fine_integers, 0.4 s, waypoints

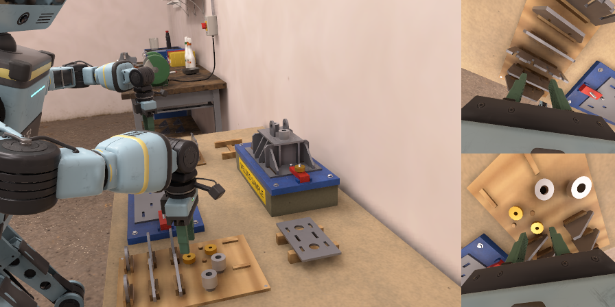R 466 -348 57, 0 0 -100, -34 -94 0, 45. L 427 382 128, 0 -1 -100, 26 -96 1, 46. Base. Camera 411 -1134 536, 20 92 -33, 97 -24 -7
46626,-34776,5728,-30897,5477,86,4457,42691,38152,12830,31071,4158,-53,4557,0,0,0

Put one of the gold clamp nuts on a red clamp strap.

46602,-34668,5109,-30915,5779,5,4457,42699,38145,12798,31071,4157,-54,4557,4,11,1
